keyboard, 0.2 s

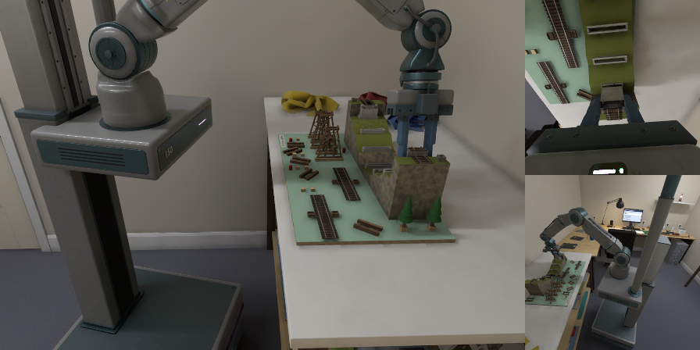R 302 303 663, 0 96 -27, 100 1 3, 39. Base. Camera 440, 0 47 88, 100 0 0

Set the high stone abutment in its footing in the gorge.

> f6 x8
